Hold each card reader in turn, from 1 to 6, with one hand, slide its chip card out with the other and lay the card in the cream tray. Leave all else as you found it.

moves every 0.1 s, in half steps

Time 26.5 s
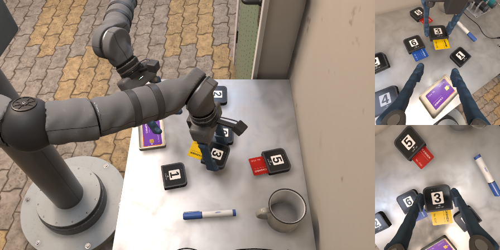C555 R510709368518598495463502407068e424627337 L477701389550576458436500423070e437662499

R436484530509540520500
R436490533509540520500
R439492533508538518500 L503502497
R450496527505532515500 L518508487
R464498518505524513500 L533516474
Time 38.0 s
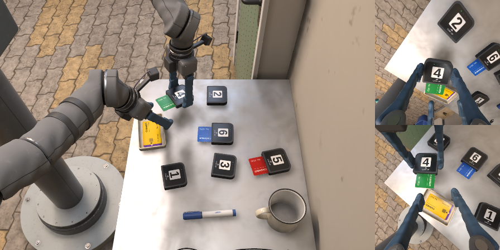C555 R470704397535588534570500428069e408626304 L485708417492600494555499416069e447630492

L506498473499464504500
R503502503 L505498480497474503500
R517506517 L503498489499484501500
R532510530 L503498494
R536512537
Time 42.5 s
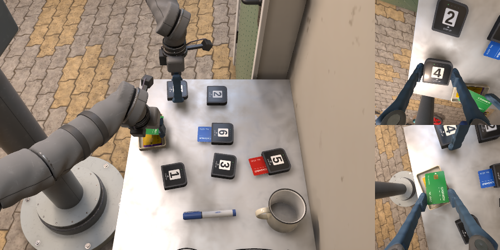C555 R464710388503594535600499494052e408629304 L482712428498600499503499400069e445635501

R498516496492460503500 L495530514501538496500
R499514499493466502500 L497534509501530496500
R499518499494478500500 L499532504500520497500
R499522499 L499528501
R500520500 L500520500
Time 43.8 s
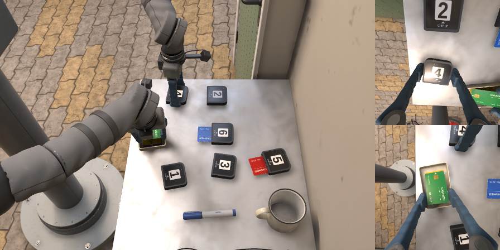C555 R464715388496595530599500513061e411632309 L482720429500600500485500401076e444640502

hold
hold
hold
hold
R501482499 L500490500
R508466497501504499500 L500476500
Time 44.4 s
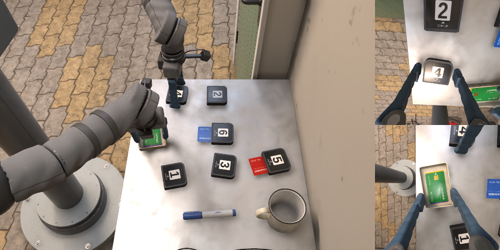C555 R464714387496595530599500513065e411632309 L482719429500600500485500401082e444640502

R532460492507516496500 L500456500
R556468487511528494500e494486489 L500442500
R577478483514538491500 L501446501
R587486481515542490520 L500458500
R590494481517544488500
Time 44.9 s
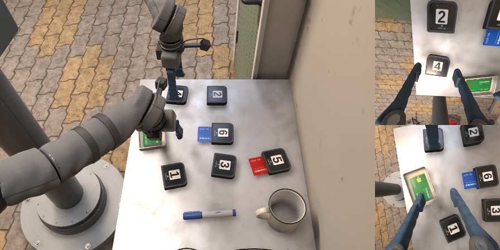C555 R477708385509592538599495490065e410630307 L482709429500600500485500401082e444634504

R591498479515544487500 L500490500
R591500479515544487500
R591498477515544487500
R591498477515544487500
R591500477515544487500e506510511
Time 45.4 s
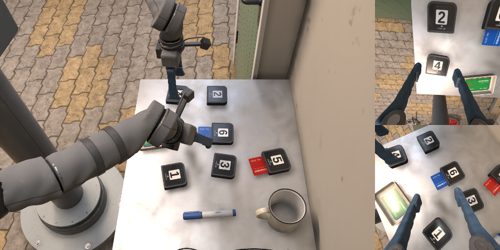C555 R496708380529586542591490459085e409634307 L482708429500600500485500401082e444633504

R591500479517544488500
R591498479517544488500
R590498478515544487500
R590498478514546488500
R590500478515544487500
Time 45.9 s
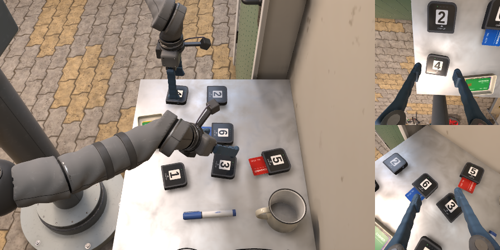C555 R513707376546579539574489434085e412636311 L482708429500600500485500401082e444633504

R590500478515544487500
R591500477515544487500e521508542
R591498477515546487500e525504549
R590502478515544487500
R589504477514544488500
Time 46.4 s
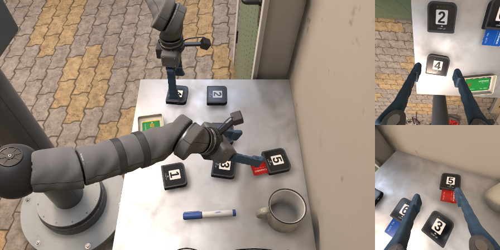C555 R534707370565570529546494411085e416639320 L482708429500600500485500401082e444633504

R587512478514544488500
R583516480514542488500
R566520483510534490500
R548516488507526493500
R527512492
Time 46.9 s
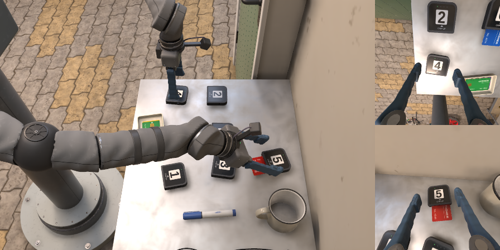C555 R548710367574564518524500403085e421645336 L482708429500600500485500401082e444633504

R514506497501508496500
hold
hold
R500502503500500500500
hold
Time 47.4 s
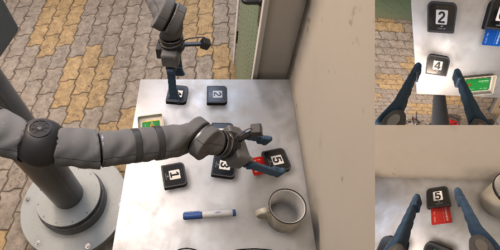C555 R549711366576563516521500402085e421646339 L482708429500600500485500401082e444633504

R500500500
hold
hold
R500516500
R499532501
R499540504
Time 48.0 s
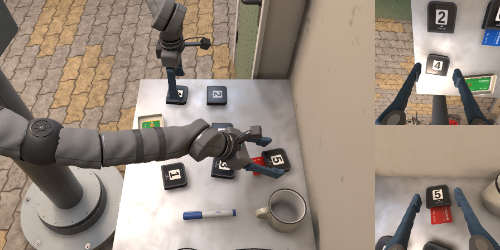C555 R549713366576563516521500402085e421647341 L482708429500600500485500401082e444633504

R499534501
R501520499
hold
hold
R500500500500500500474
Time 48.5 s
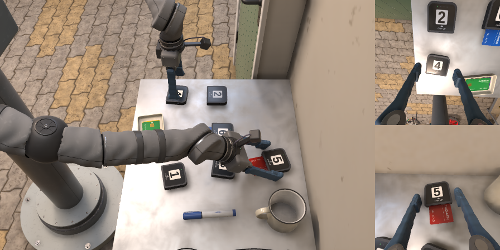C555 R549717367576563516521500402085e421650344 L482708429500600500485500401082e444633504

R500500500
hold
hold
hold
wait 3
R500482500 L492498482498504496500
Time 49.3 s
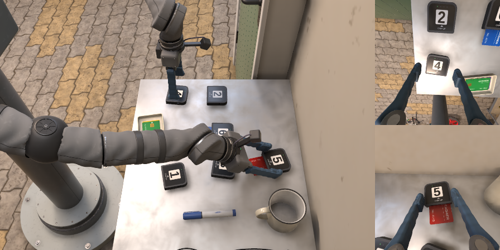C555 R549717367576563516521500402068e421650344 L482708429500600500485500401082e444633504

R496462499 L485496461497510492500
R480440489500504500500 L474494431494518486500
R460428481500506500500 L468494412491524480488
R433438469500510500500e467444366 L461494393488528478500
R406458457501510501500 L453492381488532475500
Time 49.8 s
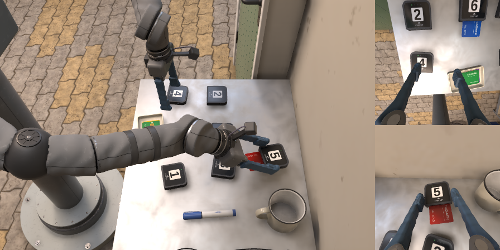C555 R544707364577563513517499402068e419641328 L477707416510599495473498404081e445635499

R388480449501512501500 L452492371487534473500
R380494443501512501500 L450492367487536473500
R377502443500512500500 L450492367485536472500e504530429
R377508443500512500500 L449490368485536472500e501532426
R378508442501512499500 L449490368485534472500
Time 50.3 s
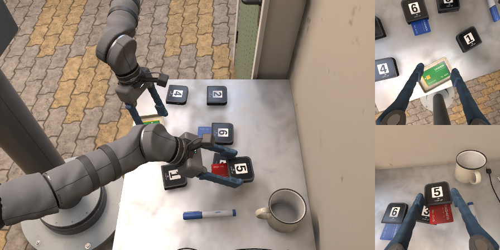C555 R522705354577563507509500400068e404641302 L467706391524595483451497413070e447639484

R376510442500512500500 L449490371487534473500
R377510441500512500500e412506421 L458492388488530478500
R376510442501512501500 L465494415490524482500
R378510442501512501500 L480496448493514487500
R376512442501512501500 L489498473
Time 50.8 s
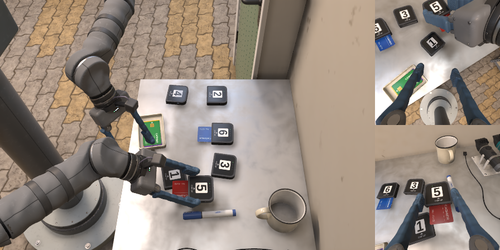C555 R497706342578563501501500400068e385643285 L458704368535589469433500426070e446644471

R378510442499512501500
R380510443499512501500e405496451
R397508452499510501500e418492461
R420508462500508500500e436492472
R450506477500506500500
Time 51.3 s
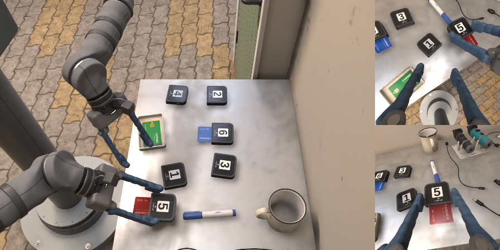C555 R471708330578563494492500400068e366642275 L457704366536587467432500427070e446644470

R476504488
hold
hold
hold
R500510500
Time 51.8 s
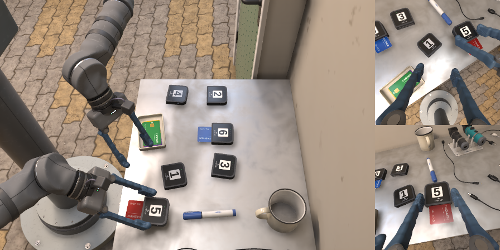C555 R468709329578563493490500400068e364642274 L457704366536587467432500427070e446644470

R500522500
R499536501
R499544501
R500540500
R499530499
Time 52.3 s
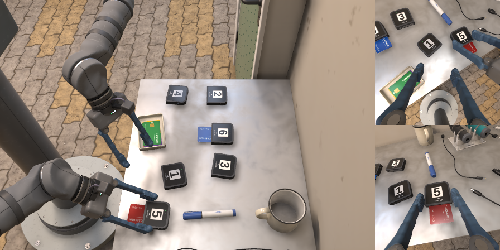C555 R468716329578563493490500400068e365645275 L457704366536587467432500427070e446644470

hold
hold
hold
R500502500500500500517
hold
hold
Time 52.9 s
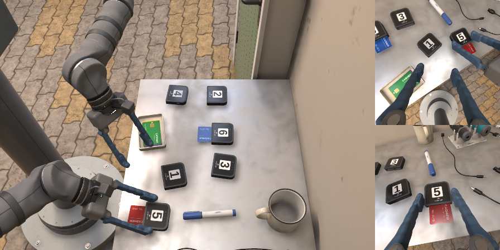C555 R468718329578563493490500400077e365646276 L457704366536587467432500427070e446644470

hold
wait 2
R500498500500500503500
R503494500500500511500
R504490498500500520500
R506494500502500532500
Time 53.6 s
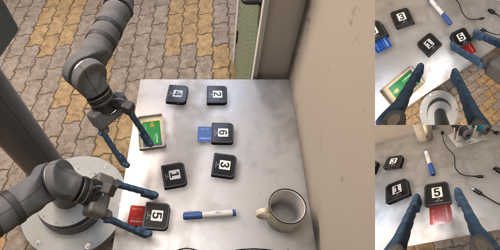C555 R468717328575565493490500400085e366645276 L457704366536587467432500427070e446644470

R506498500505500541500e547456509
R506500500505500547500
R506502500505500549500
R506502500504500551500
R506502500504500551500
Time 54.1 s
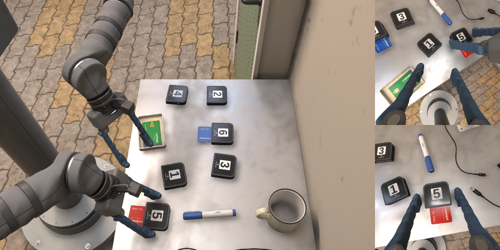C555 R469717328550587495490500400085e377636279 L457704366536587467432500427070e446644470

R504502501504500551500
R504504501505500549500
R504504501505500549500
R504502501505500549500
R503496503504500542500
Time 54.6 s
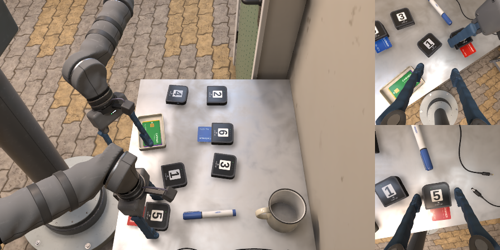C555 R470718328516599498491500400085e391632287 L457704366536587467432500427070e446644470

R503492503502500535500
R501490501502500521500
R501494501502500513500
hold
hold
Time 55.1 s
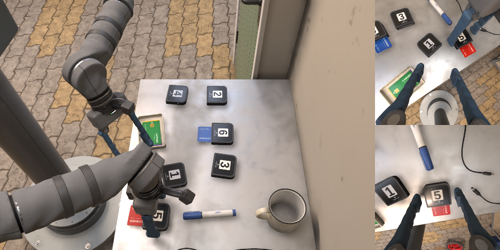C555 R471717328500600500491500400085e398631293 L457704366536587467432500427070e446644470

hold
hold
R500504500499500499496
R500508500
R499514499
R499518499
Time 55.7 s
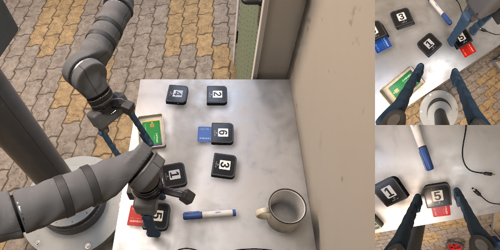C555 R471718328500600500491500400081e398631293 L457704366536587467432500427070e446644470

R500516500
hold
hold
R500500500500500500478
hold
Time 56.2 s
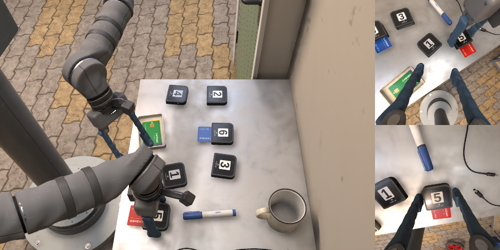C555 R471720328500600500491500400069e398632293 L457704366536587467432500427070e446644470

hold
hold
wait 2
R500484500501502501500
R500468503501504501500
R502454510501516501500
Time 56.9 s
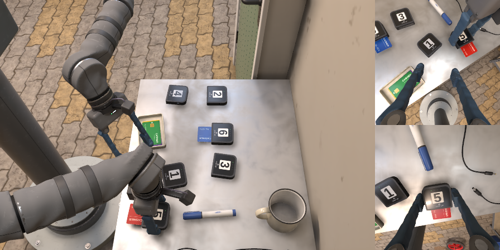C555 R471717329500600500489500401068e398631293 L457704366536587467432500427070e446644470

R503452517502526504500
R505458530502536507500
R507464539503540508500
R508474549503542508500
R510480554503542508500
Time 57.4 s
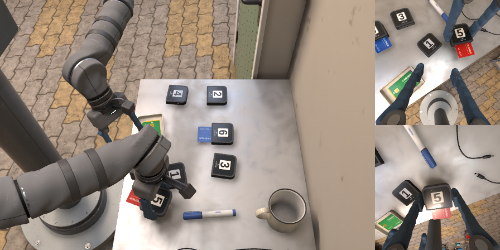C555 R472709336495600503463501407068e402626296 L457704366536587467432500427070e446644470

R510488556504542507500e531480535
R510492556504540507500
R510494556504540507500
R510496554503538506500
R508496544503532506500
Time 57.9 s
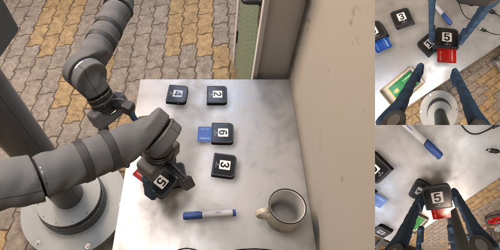C555 R474707348492599507438500421068e408623303 L457704366536587467432500427070e446644470

R505498532502522504500 L503500497
R503498517501512501500 L518506484
L533510471
L537512467
L530510471
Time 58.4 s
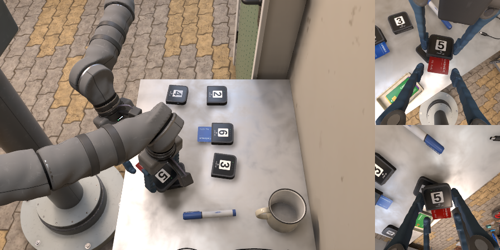C555 R475707351491599508432500426068e409622306 L462706361535588467432500427070e445645467

L519506483
hold
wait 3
L500500500500500500478
R500500500500502500500
hold
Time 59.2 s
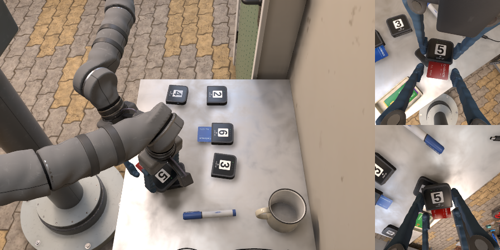C555 R475707351491599508432500426068e409622306 L464706360536587467432500427070e445645465

hold
hold
hold
L494500506
L486498512500500500494
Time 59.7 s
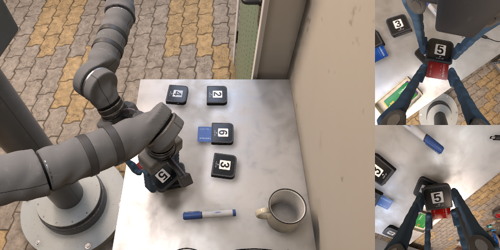C555 R475707351491599509432500427068e409622306 L464706360536587467432500427053e445645465

L474496525
L458494538
L450492544
L449492545
L460494536
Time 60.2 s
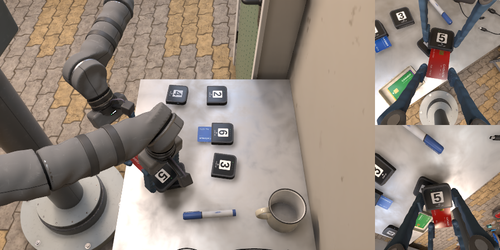C555 R475707351491599508432500427068e409622306 L457705366536587467432500427053e446645471

L476496522
hold
hold
hold
hold
R498500493500494500500 L503500508501506501500
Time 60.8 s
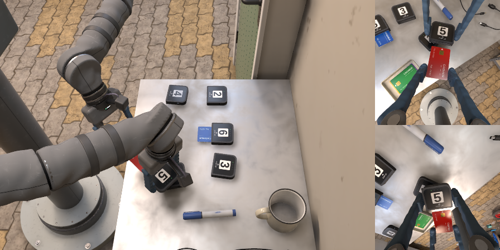C555 R475707351491599508432500427068e409622306 L453704370536588467432500427053e446644473

R497500480499486499500 L506500522503514503500
R495502465498474496500 L514502544506526503500
R490502452497466494500 L518504559507536504500
R490504444496460493500 L521504570509542505500
R489506439496456493500 L520504574510546507500
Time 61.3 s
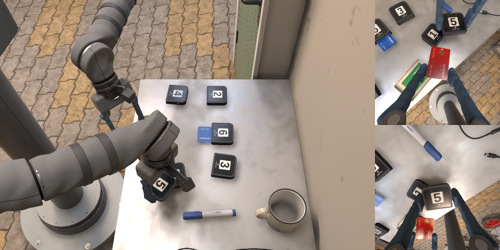C555 R473708343493600506446501416068e406623301 L456705378527590465419501441053e446644485

R490510438496456493500 L522504576511546505500
R490516441496456493500 L522508576511546505500
R492524445497456492500 L523514574511546505500
R492532451497456492500 L520522572511544505500
R493540463497462494500 L517532558510540507500
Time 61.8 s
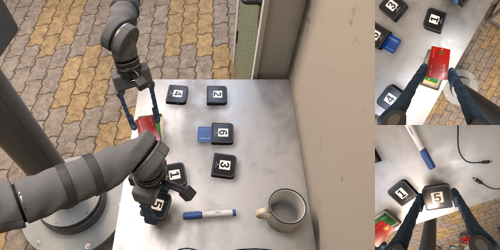C555 R471711332497600502473501404068e400627294 L460707393513593465405502468053e444643500

R495544476497470494500 L511538541509534505500
R498540490498480496500 L506540522507524504500
R498534496 L503534511
R500522500 L500524506
L500512503
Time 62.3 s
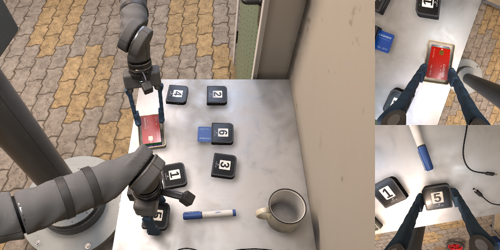C555 R471719328500600500490500400068e398632293 L462714399504595469401499487053e442646502

hold
R500500500
hold
hold
R500500500500500500517 L500500500499500499513
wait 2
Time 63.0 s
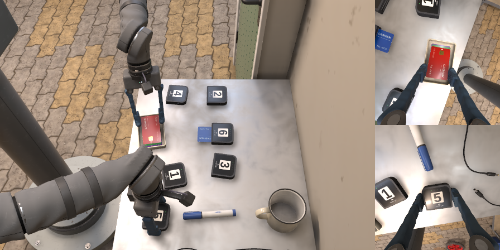C555 R471720328500600500491500400071e398632293 L462715400504595468401500487053e442646502

hold
hold
hold
R500496500498500496500 L500492500
R499490499498502487500 L500478500
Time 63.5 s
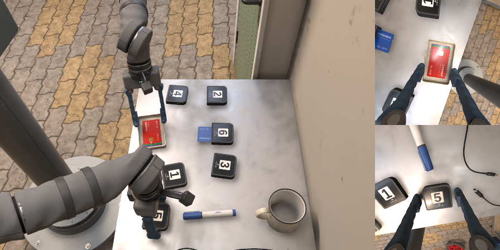C555 R471720328501600500491500400085e398632293 L462715400504595468401500487066e442646502

R497488500498502473500 L500466500
R496490499496500463500 L500462500
R494492500496500455500 L500470500
R496494502496500452500 L501480499
R496494502496500452500
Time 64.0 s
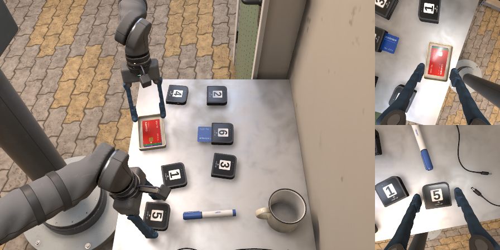C555 R470718328526597497490499401085e387632284 L462708400504595468401500487066e443642503

R494496503496500452500
R494494503497498451500 L500500500
R493496502496498449500
R493496502496498449500
R493496502495500451500e446536481
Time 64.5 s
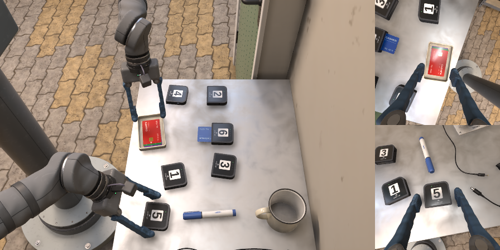C555 R469717328560579494490500401085e373638277 L462708400504595468401500487066e443642503

R494498503496500455500
R496502502498500459500
R497506503498498470500
R497506500498500482500
hold
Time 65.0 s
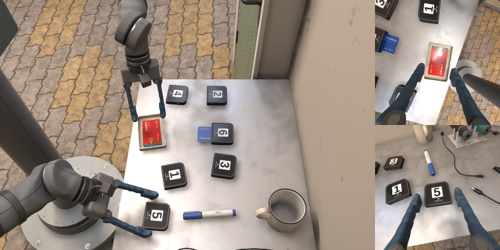C555 R468717329577564492490500401085e366645276 L462708400504595468401500487066e443642503

hold
R500500500500500500474
R500500500500500500500
hold
hold
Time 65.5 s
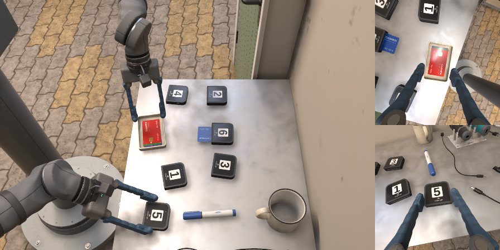C555 R468718329577563492490500401068e366646276 L462708400504595468401500487066e443642502

hold
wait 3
R501482499
R506462503500498500500
R529436513500494500500
R556426526500492500500e537466508
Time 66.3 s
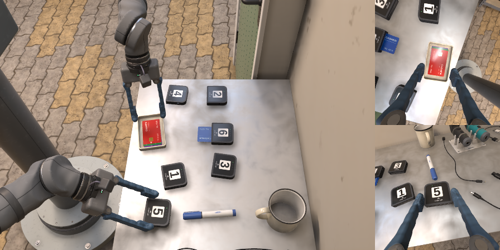C555 R470711330577563493491500400068e366644275 L462708400504595468401500487066e443642502

R586438540500490500500e566474521
R607460550500488500500e586486538
R617482554500488500500e595496549
R622492558500488497500e596500556
R622496558500488497500
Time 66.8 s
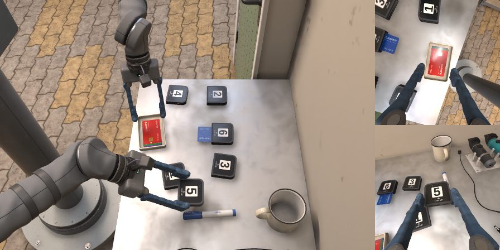C555 R493704340578563500500500400068e383640283 L462708400504595468401500487066e443642502

R623500559500488500500
R624500558500486500500
R623500559500486500500
R622500558500488497500e586492587
R622500558501488499500e583490596
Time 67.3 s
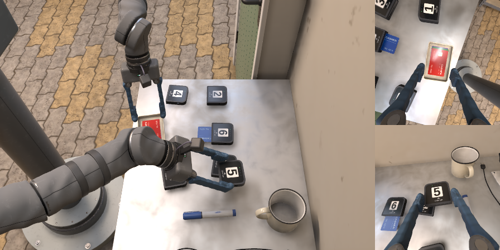C555 R519705352577563507509500400068e402640299 L462708400504595468401500487066e443642502

R623500557500488500500e582490606
R623502557500488500500e579492620
R619512555499488499500
R612524551500490497500
R587544539500490497500
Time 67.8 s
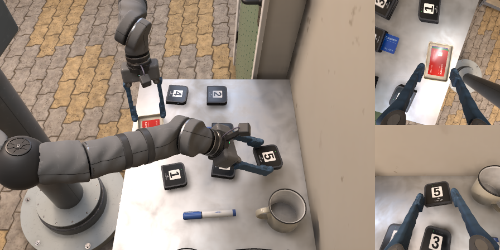C555 R544707364576564514518501402068e418639325 L462708400504595468401500487066e443642502

R560562527500492497500
R533562512
R514552502
R504534498
hold
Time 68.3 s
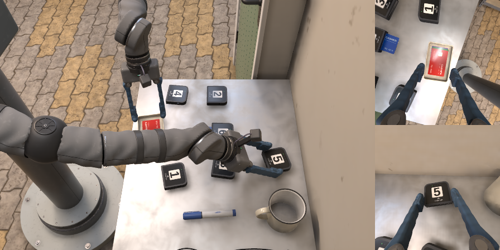C555 R549717367576563517521500402068e421649344 L462708400504595468401500487066e443642502

hold
hold
hold
R500500500500500500517
hold
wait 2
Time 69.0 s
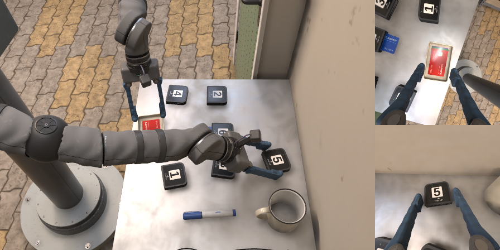C555 R549717367576563516521500402077e421650345 L462708400504595468401500487066e443642502

hold
hold
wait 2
R497482500 L504498498499494499500
R493464504500502506500 L510496498494488497504
R475448518499508518500 L517494497491478495500
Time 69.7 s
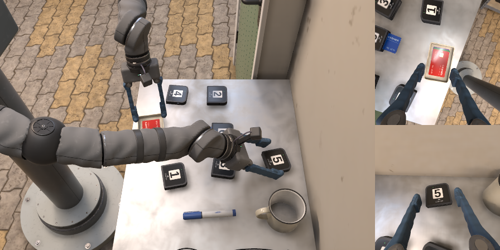C555 R549715367576563516520500402085e421648342 L463708400506594467401501484066e443642503

R451448537498514531496 L523492497486470492500
R429460551495518540500e512418484 L528490497484464490500
R414478561494520544500e513428504 L530488498483460489500
R405494567495520545500e513444527 L531488496483460489500
R403504570497520547500 L531488496481460488500
